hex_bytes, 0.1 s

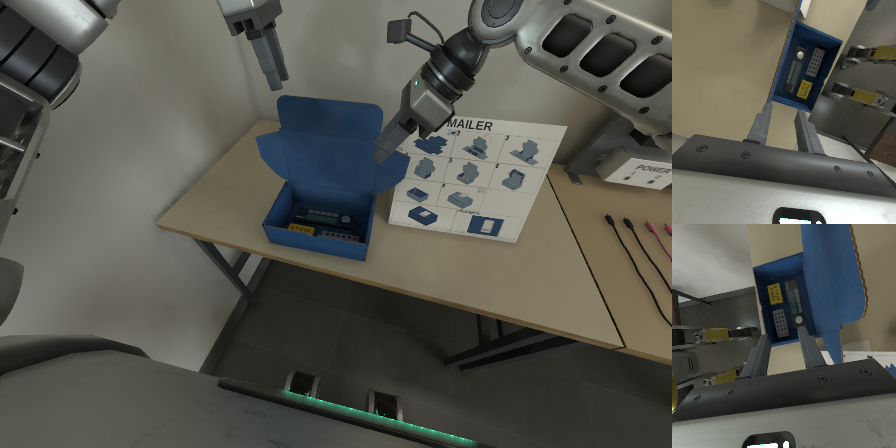R 79 227 351, -50 86 8, 22 3 97, 39. L -102 150 449, 19 98 -1, -11 1 -99, 33. Base. Head 12 52. Camera 1294, 0 78 62, 100 0 0

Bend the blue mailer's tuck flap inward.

7388CB7A67F882D7FFACB7FF7868007CF7FC882B3F800800800800800
